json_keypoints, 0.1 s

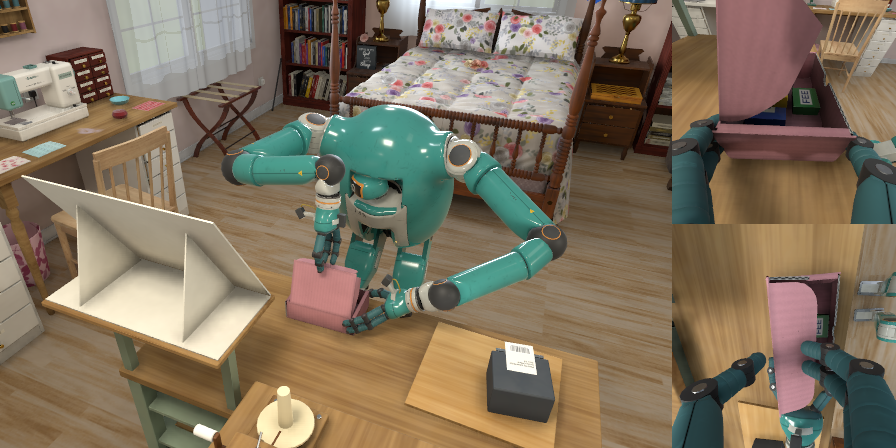R 494 -10 170, 19 3 -98, -98 -3 -19, 36, tips 0 -28 145, 12 25 146, -12 26 146. L 481 81 37, 2 -88 -48, -100 -2 0, 117, tips 0 68 147, 12 -67 147, -12 -67 148. Base. Camera 1393 394 884, -79 -33 -52, -39 92 1
{"right": {"points": [471.4, -13.1, 287.9, 522.0, -9.0, 175.6, 466.9, -10.6, 164.8], "thumb": [0.0, -27.6, 145.4], "index": [11.5, 25.3, 146.1], "middle": [-11.5, 26.1, 146.5]}, "left": {"points": [478.2, 186.2, 94.1, 412.2, 79.2, 36.6, 549.5, 82.5, 36.8], "thumb": [0.0, 67.6, 146.7], "index": [11.5, -67.3, 147.3], "middle": [-11.5, -66.5, 148.1]}, "base": [0.0, 0.0, 0.000]}

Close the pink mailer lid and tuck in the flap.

{"right": {"points": [459.8, -12.9, 264.4, 508.6, -9.1, 151.0, 451.4, -10.9, 141.2], "thumb": [0.0, -27.8, 145.2], "index": [11.5, 28.3, 147.1], "middle": [-11.5, 26.5, 146.6]}, "left": {"points": [478.4, 186.2, 93.5, 419.8, 79.3, 36.1, 542.4, 82.4, 36.1], "thumb": [0.0, 56.9, 149.3], "index": [11.5, -58.9, 149.7], "middle": [-11.5, -58.0, 150.2]}, "base": [0.0, 0.1, 0.000]}
